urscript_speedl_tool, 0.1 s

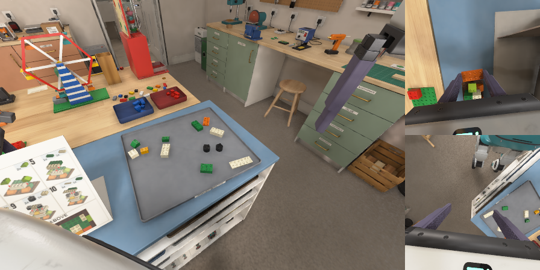R 268 180 183, 0 100 0, -94 0 34, 128. L -604 472 306, 0 100 1, 61 0 -79, 63. Base. Head 20 45. Camera 1367, 0 71 71, 100 0 0

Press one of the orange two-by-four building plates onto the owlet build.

speedl(in_tool([0.000, 0.000, 0.000, 0.00, 0.00, 0.00]), a=5) # right
rq_move(0) # right
speedl(in_tool([-0.228, -0.023, -0.008, -0.03, 0.00, 0.19]), a=5) # left
rq_move(150) # left
set_base([0.000, 0.000, 0.00])
set_head([0.00, 0.00])
